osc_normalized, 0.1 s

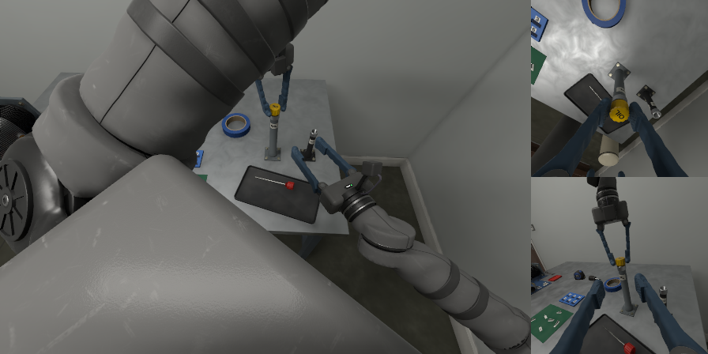R 396 172 234, 42 90 -10, 91 -42 -1, 52. L 475 336 220, -3 -13 -99, 90 -43 3, 30. Camera 73 43 651, 40 33 -85, 63 -78 0

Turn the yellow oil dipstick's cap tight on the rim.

[0.000, 0.000, 0.000, 0.000, 0.000, 0.000, 0.16, 0.000, 0.000, 0.000, -0.009, -0.035, -0.322, 1.00]
